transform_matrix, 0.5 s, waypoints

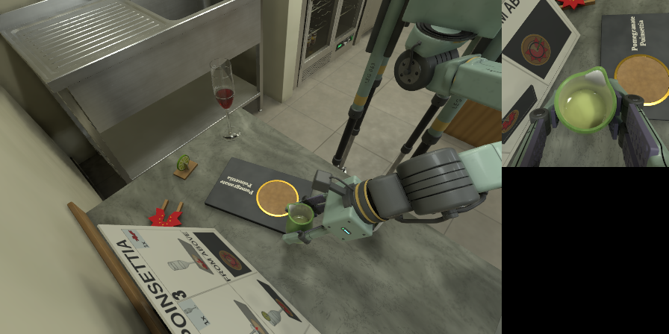R 791 -100 966, 21 -59 -78, -97 -22 -10, 46. Base. Camera 1008 -44 1434, -49 -35 -80, -53 85 -4
matrix: 0.111 -0.971 0.210 0.791 -0.777 -0.217 -0.590 -0.100 0.619 -0.098 -0.779 0.966; gripper: 0.046
base: 0.000 0.000 0.000

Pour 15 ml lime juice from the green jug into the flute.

matrix: -0.202 -0.976 0.081 0.741 -0.817 0.122 -0.564 -0.196 0.540 -0.180 -0.822 1.011; gripper: 0.037
